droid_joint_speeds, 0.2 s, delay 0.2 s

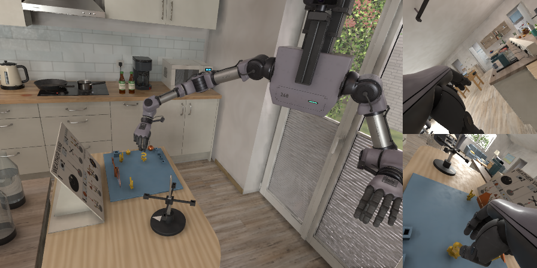R joints -12 66 58 121 -51 -81, 331 -672 94, 7 4 -100, 90 42 8, 20, tips 15 29 125, 22 64 125, 5 64 125, -11 40 66, -27 38 59. L joints -8 32 133 20 -50 15, 499 313 332, 53 -9 -84, -82 16 -54, 96, tips 15 12 123, 26 -105 124, 5 -106 125, -16 -106 122, -40 -102 103. Torso joints 670. Base. Camera 1189 188 765, -78 -46 -42, -55 83 11

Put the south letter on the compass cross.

[0.00, 0.00, 0.01, 0.00, 0.00, 0.00, 0.79, 0.000, 0.000, 0.000, 0.000, 0.000, 0.000, 0.000, 0.000, 0.000, 0.000, 0.000, 0.000, 0.000, 0.000, 0.000, 0.00, 0.01, 0.00, 0.00, 0.00, 0.01, 0.00, 0.000, 0.000, 0.000, 0.000, 0.000, 0.000, 0.000, 0.000, 0.000, 0.000, 0.000, 0.000, 0.000, 0.000, 0.000, 0.000, 0.000, 0.000, 0.00]
